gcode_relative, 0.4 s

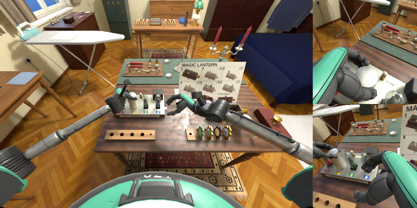R 400 -63 210, 1 74 -67, 100 -2 -1, 52, tips 15 13 124, 24 80 125, 6 80 125, -10 40 66, -21 39 60. L 534 151 159, 51 -45 -73, -67 -74 -1, 55, tips 16 -9 125, 24 -79 126, 6 -80 126, -10 -42 58, -22 -41 52. Base. Head 0 50. Camera 63 0 646, 64 0 -77, 0 -100 0

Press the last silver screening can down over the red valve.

T1 G91 G1 X0.0 Y0.0 Z0.0 A0.0 B0.0 C0.0 S52.2
T2 G91 G1 X-10.4 Y2.2 Z26.7 A2.7 B-1.6 C1.6 S72.6
T2 M100 (thumb) -0.1 4.2 0.0
T2 M100 (index) -0.2 -8.1 0.0
T2 M100 (middle) 0.0 -7.3 0.0
T2 M100 (ring) 0.1 0.1 4.7
T2 M100 (little) -0.1 3.0 4.5
